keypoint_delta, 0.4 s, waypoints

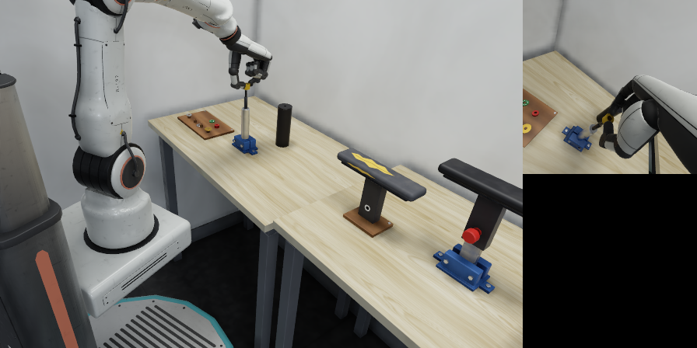R -24 463 1262, 3 100 3, 76 -4 65, 6, tips 24 46 154, 26 83 157, 9 64 89, -14 61 80, -31 60 72. Base. Camera 1424, 2 53 85, 100 -4 0

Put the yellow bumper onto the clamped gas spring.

R499525499505500505496501497t501508497i501492496m500500500r500500500l501500500
